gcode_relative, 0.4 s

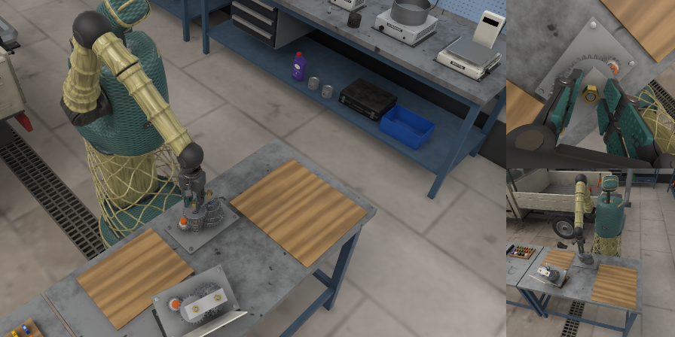R 693 -106 180, 0 1 -100, -87 -50 -1, 31. Base. Camera 1598 -658 1455, -51 47 -72, 64 77 5

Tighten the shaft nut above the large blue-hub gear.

G91 G1 X0.1 Y0.5 Z12.4 A0.0 B0.0 C0.0 S31.3
